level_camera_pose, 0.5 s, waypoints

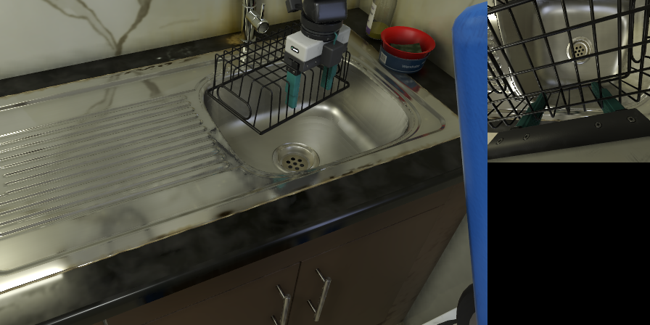R 142 507 710, 0 100 -1, 76 1 65, 84. Camera 1428, 3 70 71, 100 -4 0
R535627428500600499576501565084

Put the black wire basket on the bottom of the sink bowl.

R545643431500600499590501544074
